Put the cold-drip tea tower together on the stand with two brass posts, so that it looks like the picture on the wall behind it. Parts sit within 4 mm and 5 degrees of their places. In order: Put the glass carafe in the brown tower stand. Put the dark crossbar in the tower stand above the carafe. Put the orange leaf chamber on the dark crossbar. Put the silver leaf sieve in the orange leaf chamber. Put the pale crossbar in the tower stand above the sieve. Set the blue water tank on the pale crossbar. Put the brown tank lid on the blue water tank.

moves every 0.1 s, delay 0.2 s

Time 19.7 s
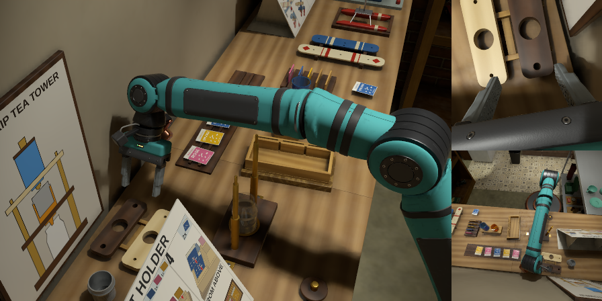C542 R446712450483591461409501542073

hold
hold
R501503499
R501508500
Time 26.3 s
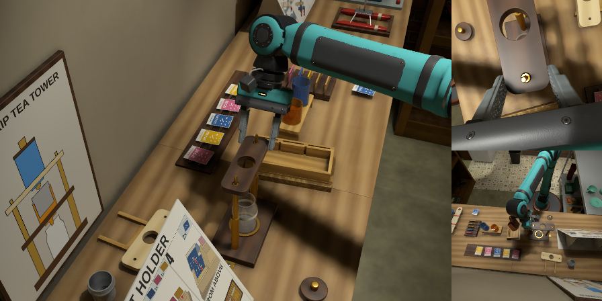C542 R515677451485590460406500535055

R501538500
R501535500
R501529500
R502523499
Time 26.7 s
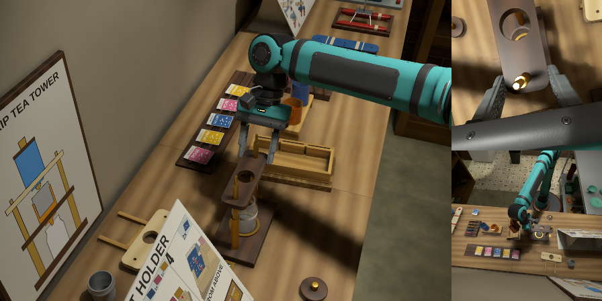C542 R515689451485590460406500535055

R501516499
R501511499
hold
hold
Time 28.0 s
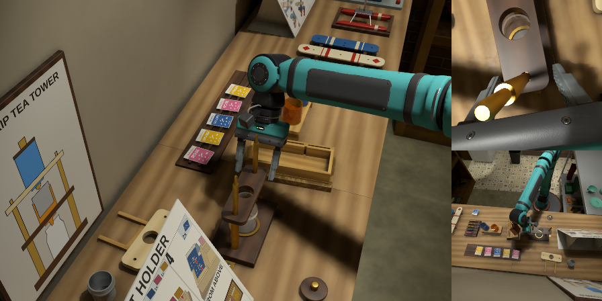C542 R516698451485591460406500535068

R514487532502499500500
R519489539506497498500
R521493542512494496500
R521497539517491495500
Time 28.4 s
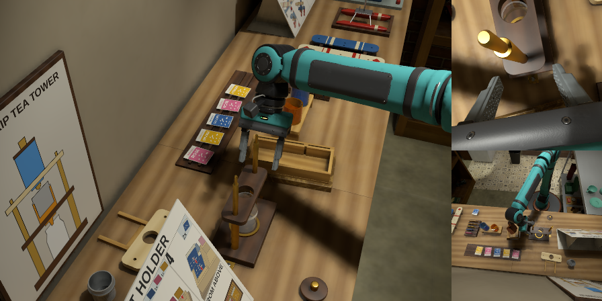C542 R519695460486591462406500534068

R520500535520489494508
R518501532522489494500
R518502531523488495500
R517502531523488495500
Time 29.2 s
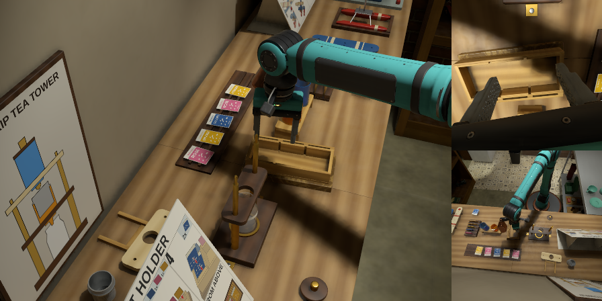C542 R530696481500600502401500512076

R516501530524489499500
R515502530524489500500
R515501530524489501500
R515502530524488502500
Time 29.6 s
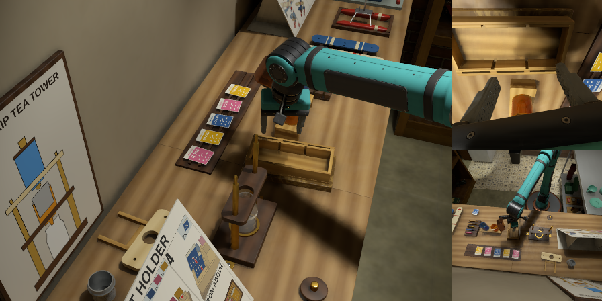C542 R535697491500596527400500500076

R515501529523488502500
R514501529523488503500
R513501529523488504500
R513500528523488505500
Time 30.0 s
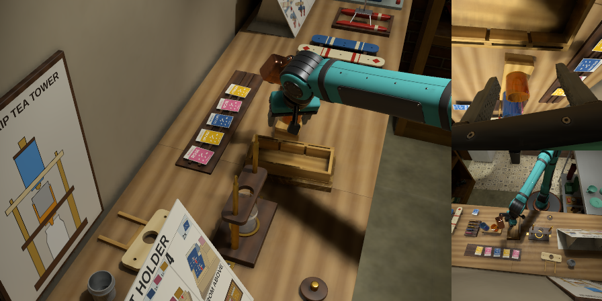C542 R540698501494587549401500487076

R514501528523488505500
R516502531520490505500
R519504533517491504500
R518504531511494503500
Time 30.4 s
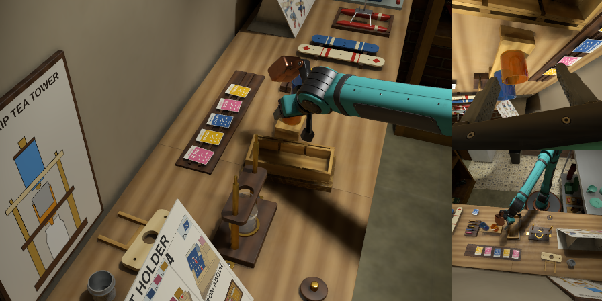C542 R544698510483572567403500475076

R516504524
R510502515503499501500
hold
hold
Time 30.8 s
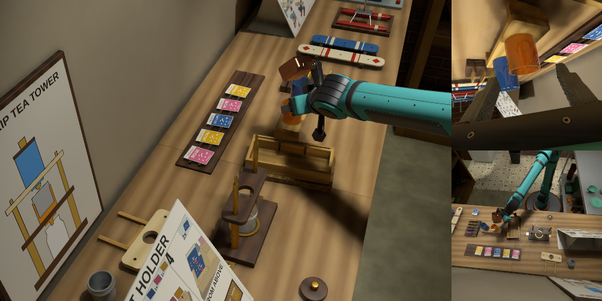C542 R549700519477565572405500470076

hold
hold
R500502502
R499505506
R497513513
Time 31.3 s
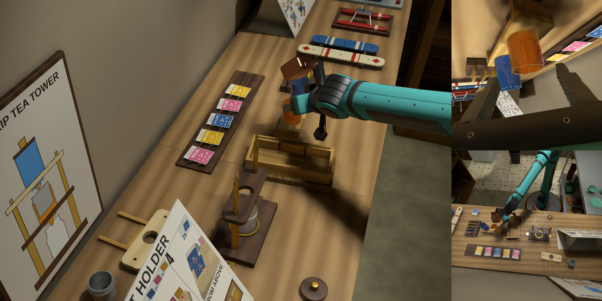C542 R549700520477565573405500470076

R494519519
R492525525
R491528527
R492525524
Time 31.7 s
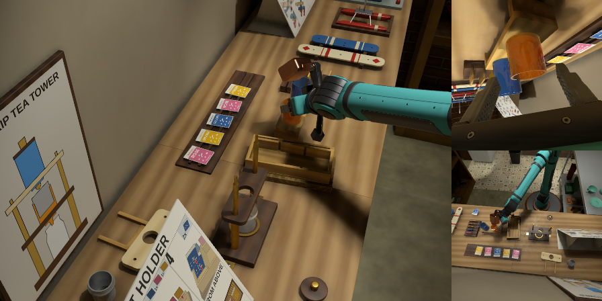C542 R547705525477565573405500470076

R494520519
R496514514
R498509510
R499505506
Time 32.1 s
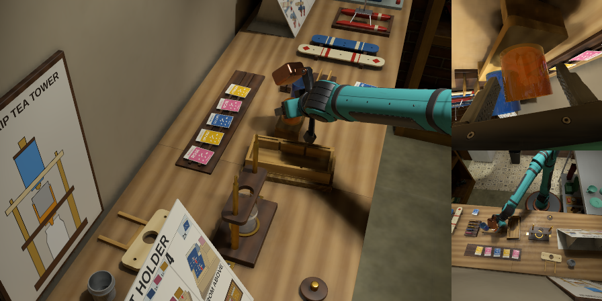C542 R545713532477565573405500470076

R500502503
hold
R501499500500500500473
hold
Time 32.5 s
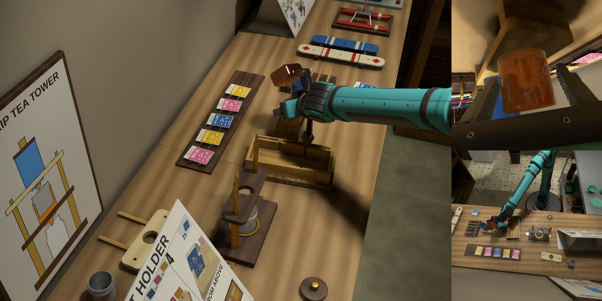C542 R545714534477565573405500470076

hold
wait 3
R501492499500500500490
R501485499
R501476499
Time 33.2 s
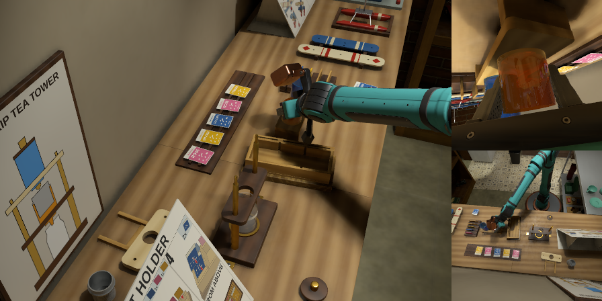C542 R545714534478565572405500470055

R501469499
R500462495
R499456489500498500500
R497452474500495500500
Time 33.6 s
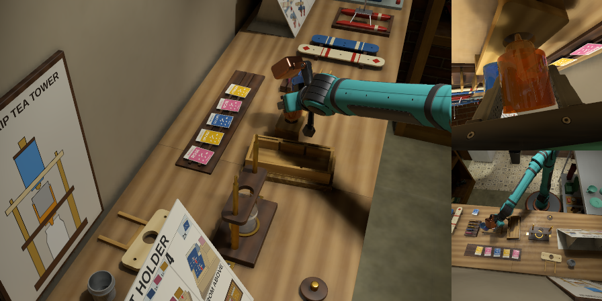C542 R545706533478565572405500470055

R494451458500492500500
R492454444500488500500
R490459435500486500500
R490464430500484501500
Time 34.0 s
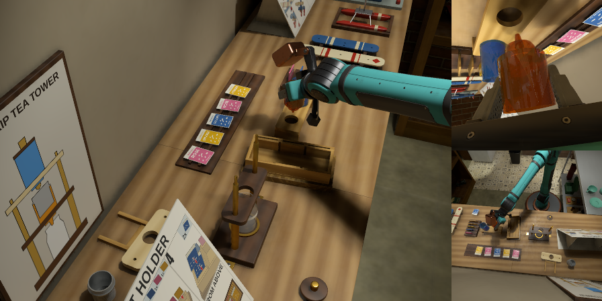C542 R543692523473565571407501464055

R489468428500483501500
R489472426500483501500
R489475424500483500500
R489479423500483500500
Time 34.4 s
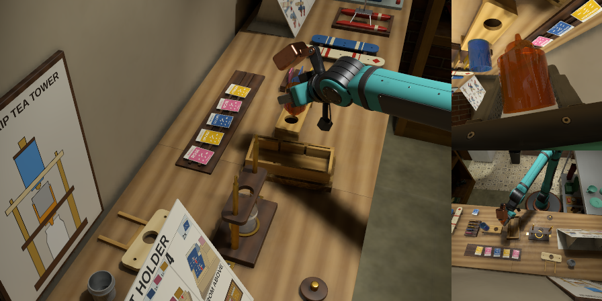C542 R539681501461565566414501448055

R489481422499483500500
R489486421499483500500
R488489421499483500500
R488493420500483500500
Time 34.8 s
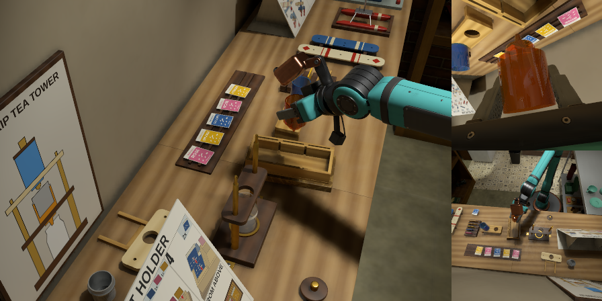C542 R536675477450565558425501434055

R488497420500483500500
R485500421499484501500
R479504424499485500500
R466508435499489500500
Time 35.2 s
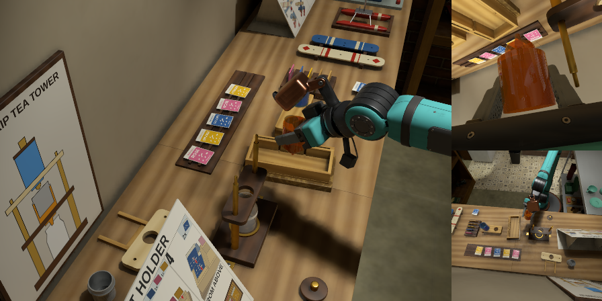C542 R531674453441564548438501422055

R453512451499492500500
R444515474
R442515495
R452513506
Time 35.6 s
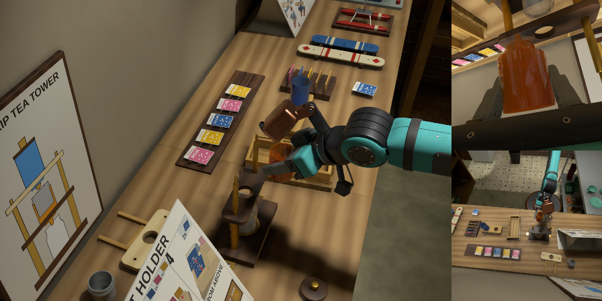C542 R519677436436565542445501416055

R465509508
R481504505
R491500502
hold
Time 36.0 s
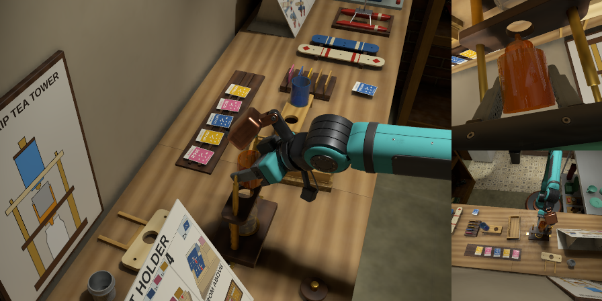C542 R506680438436565541446500416055

hold
hold
R501499499
hold
hold
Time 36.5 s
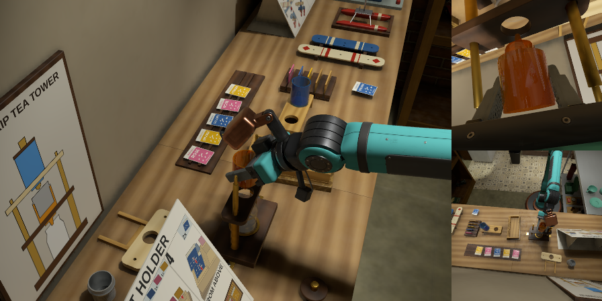C542 R505681438436565541446500416055

hold
R501499499
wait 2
R501501499
R502504499
R502508499
R501511500
R501513500
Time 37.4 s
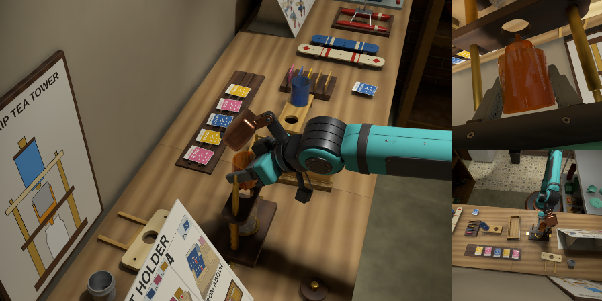C542 R505682438436565541446500416055

R501513500
R501512499
R501509499
R501509499
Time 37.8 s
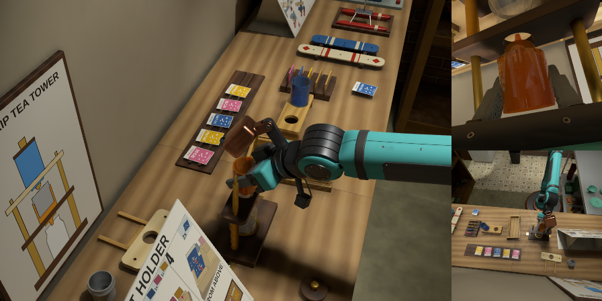C542 R505686438436565541446500416055

R501510499
R501510499
R501508499
hold
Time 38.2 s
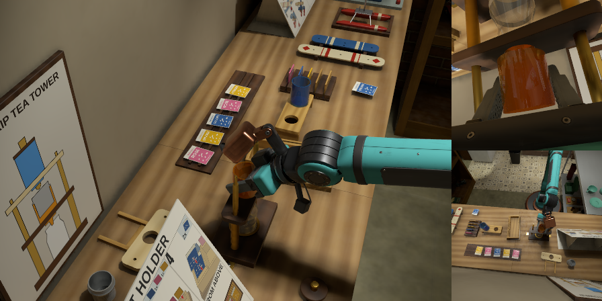C542 R505690438436565541446500416055

hold
hold
R501500500500500500513
hold
hold
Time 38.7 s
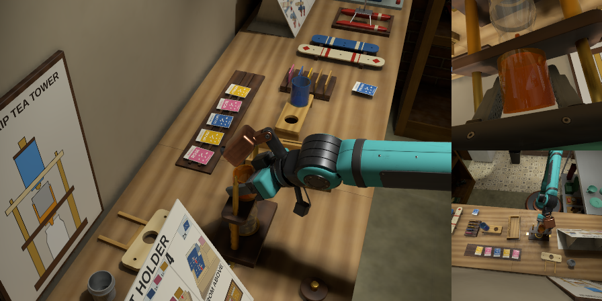C542 R505691438436565541446500416055

hold
R503497497
R508493494
R516487489
R525481484
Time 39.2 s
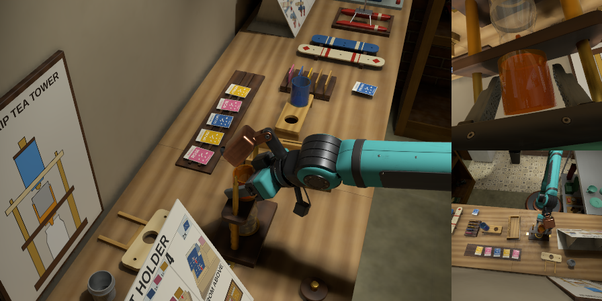C542 R506691438436565541446500416068

R532472481500499500500
R538460480500496500500
R532451487500492499506
R518445501500486499500
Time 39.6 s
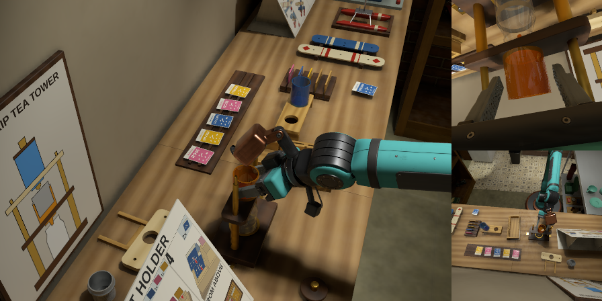C542 R513685433436565541447500415068

R499446516499481498500
R482451528499478498500
R470458535499475498500
R462464537500474498500
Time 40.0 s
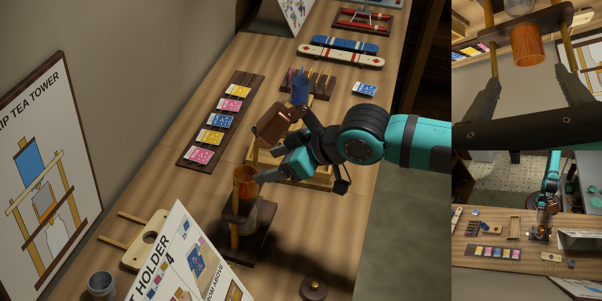C542 R518669434432566531460501409074

R454472534500474499500
R447481527500474499500
R442493515500474499500
R440506500500474498500
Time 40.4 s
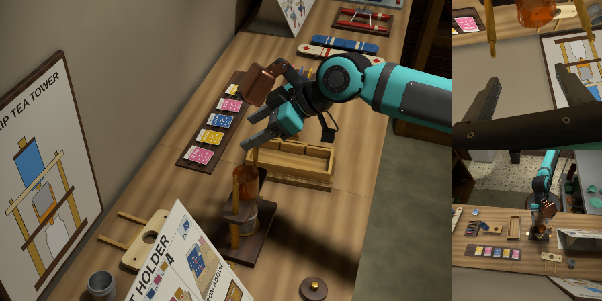C542 R506658445428568511486501401074

R442518486500474498500
R446526475500475498500
R451532467500475498500
R456535462500474498500
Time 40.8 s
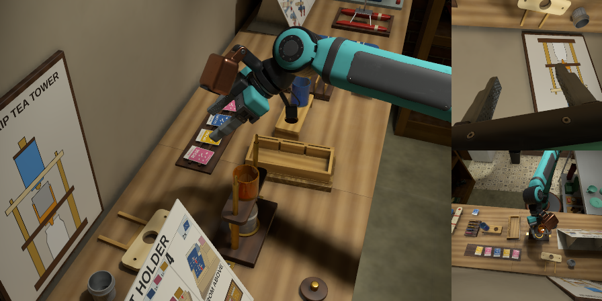C542 R487661446429570491514501401074

R459537458500474498500
R462538457500474498500
R464540456500474498500
R465540456501474498500
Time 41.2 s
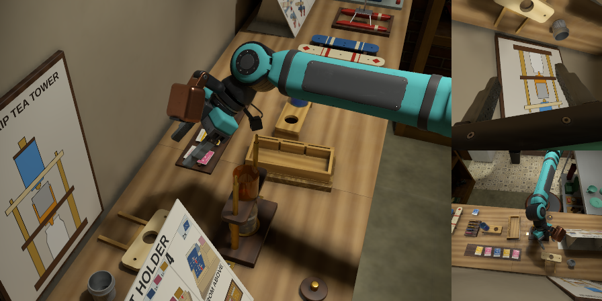C542 R472672435436572472541501409074

R465540456501474499500
R466539456501474499500
R465540456501475498500
R464541455501477498500
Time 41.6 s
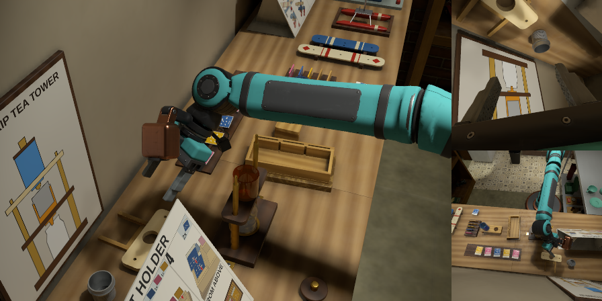C542 R461684422448574457564501424074

R463541456501481499500
R464540458500487499500
R468534464500492500500
R476525472
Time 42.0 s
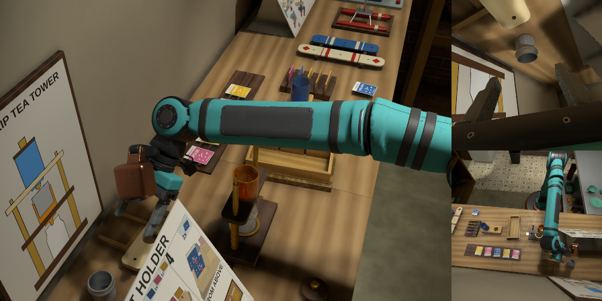C542 R449698408461575447581500441074

R485516482
R493507490
R497503496
hold
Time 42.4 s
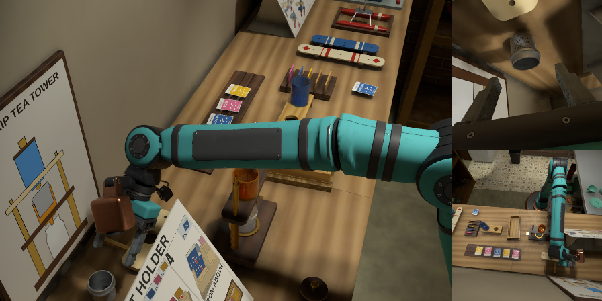C542 R441706400464575445584500445074

hold
hold
hold
hold
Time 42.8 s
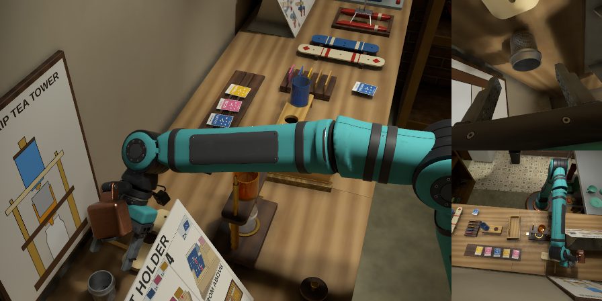C542 R440707399464575445584500445074

R501497500
hold
hold
R502498500
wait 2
R499501497
R496505493
R492511487
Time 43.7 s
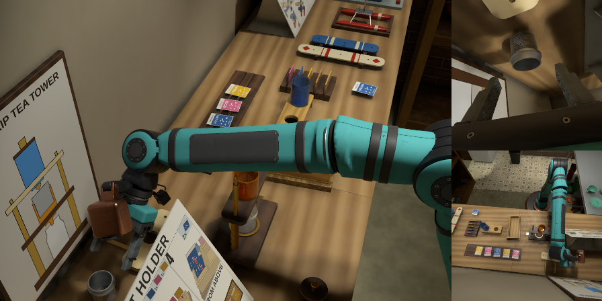C542 R440707399464575445584500445074

R489516482
R489518480
R490516482
R493513486
